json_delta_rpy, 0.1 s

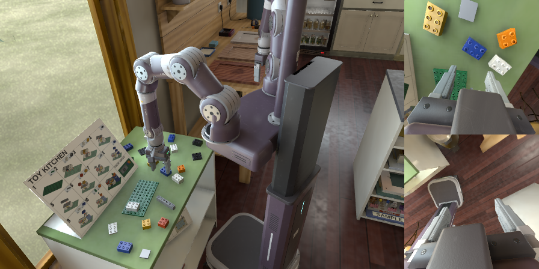R 262 -398 305, 0 0 -100, 0 -100 0, 94. L 363 250 67, 0 0 -100, -91 -42 0, 62. Base. Camera -429 780 945, 56 -57 -60, -74 -67 -5

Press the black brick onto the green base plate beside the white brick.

{"right": {"position": {"x": 0.0, "y": -0.3, "z": -0.1}}, "left": {"position": {"x": 3.8, "y": -24.1, "z": -1.3}, "rotation": {"roll": 0.0, "pitch": 0.0, "yaw": -0.8}}}
